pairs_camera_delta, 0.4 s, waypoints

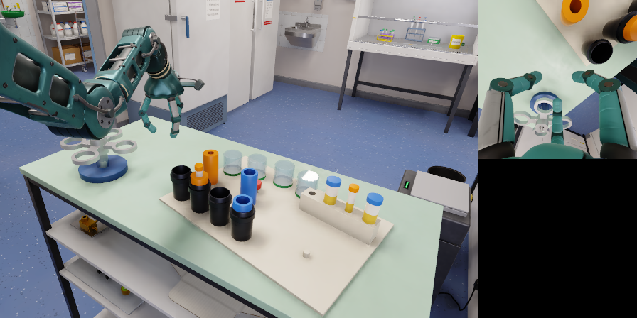R -197 -86 890, -3 88 48, -42 42 -81, 57, tips 0 -37 153, 32 18 153, -32 18 152. Base. Camera 528, 3 -88 -48

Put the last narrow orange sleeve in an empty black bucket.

position x=+119 y=+42 z=+2 rotation rx=-0.1 ry=+10.9 rz=+5.9 grip=-1 thumb thumb_x=+0 thumb_y=+0 thumb_z=+0 index index_x=+0 index_y=+0 index_z=+0 middle middle_x=-1 middle_y=+0 middle_z=+1
